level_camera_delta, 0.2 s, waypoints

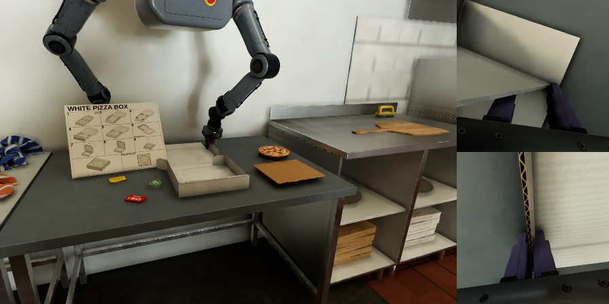R -96 443 1436, -22 92 32, -88 -5 -47, 10. L -595 428 1194, -9 92 -37, -60 25 76, 42. Base. Camera 461, 1 31 95, 100 -2 0

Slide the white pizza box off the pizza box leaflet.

R515510505502499494490 L486502491499503504498 B500500500
